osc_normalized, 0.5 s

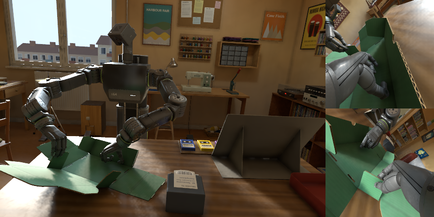R 666 -120 80, 15 6 -99, 19 98 9, 0, tips 12 34 103, 17 44 105, 3 42 105, -11 42 102, -24 41 92. L 579 65 12, 0 0 -100, -1 100 0, 30, tips 12 -10 91, 13 -68 92, 5 -37 63, -8 -34 56, -18 -33 50. Base. Camera 1424 346 494, -96 -8 -25, -10 99 6

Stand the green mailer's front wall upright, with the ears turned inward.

[-0.023, -0.019, -0.001, 0.000, 0.000, 0.000, 1.00, 0.000, 0.000, 0.000, 0.000, 0.000, 0.000, 0.000, 0.000, 0.000, 0.000, 0.000, 0.000, 0.000, 0.000, 0.000, -0.154, -0.043, -0.014, -0.003, 0.015, 0.031, 0.25, 0.000, 0.000, 0.000, 0.000, 0.000, 0.000, 0.000, 0.000, 0.000, 0.000, 0.000, 0.000, 0.000, 0.000, 0.000, 0.000, 0.000, 0.000]
